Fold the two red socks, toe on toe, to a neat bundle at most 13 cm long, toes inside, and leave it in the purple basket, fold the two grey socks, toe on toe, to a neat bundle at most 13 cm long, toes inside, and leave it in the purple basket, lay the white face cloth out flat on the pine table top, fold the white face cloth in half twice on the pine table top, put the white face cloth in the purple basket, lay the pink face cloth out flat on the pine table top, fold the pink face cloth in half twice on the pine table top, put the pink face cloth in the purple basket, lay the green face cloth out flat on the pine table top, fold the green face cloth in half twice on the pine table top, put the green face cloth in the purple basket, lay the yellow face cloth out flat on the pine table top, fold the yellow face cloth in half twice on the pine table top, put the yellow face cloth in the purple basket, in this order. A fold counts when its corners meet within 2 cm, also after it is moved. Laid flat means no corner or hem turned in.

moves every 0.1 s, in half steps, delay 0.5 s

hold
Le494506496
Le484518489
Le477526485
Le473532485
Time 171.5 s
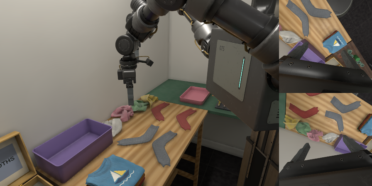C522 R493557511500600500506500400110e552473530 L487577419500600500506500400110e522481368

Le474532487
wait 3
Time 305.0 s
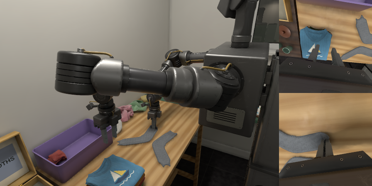C522 R516665500498600496543505590004e553562539 L463619409500600500563500578040e461529352

R490456490502504498500e488464488
R486450488500506500500e490460488 Le502496500
R487444486500508500500
R485442483500508500500
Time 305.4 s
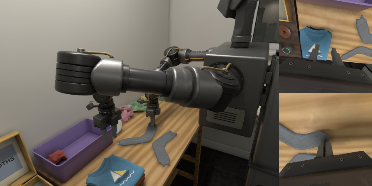C522 R514658498499600499543502590004e551558537 L463619409500600500563500578040e461529352

R483440483500508500500
R483438483500508498500
R483436483500510498500
R483434483500510500500
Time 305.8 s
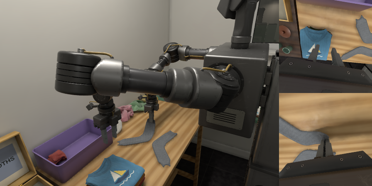C522 R512649496500600500545500589004e549551535 L463619409500600500563500578040e461529352

R483436481500508500500e495450480
R483436483500510500500e495436472
R481432485500518500500e499436474
R480428487500526500500e501442476
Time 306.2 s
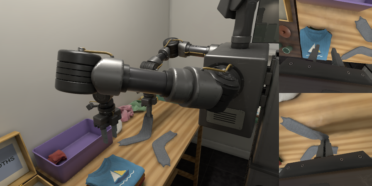C522 R508637493500600500550500587004e547543532 L463619409500600500563500578040e461529352

R479424485500528500500e503438472
R478420487500530500500e505434468
R478420487500530500500e505442468
R478422487500530500500e507442466
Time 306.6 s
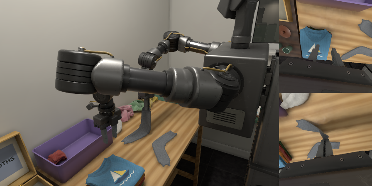C522 R505624489500600500556500583004e546533528 L463619409500600500563500578040e461529352

R478426489500530500500e507444464
R480432489500532500500e505452464
R484442491500532500500e505460468
R486454493500528500500e507464470
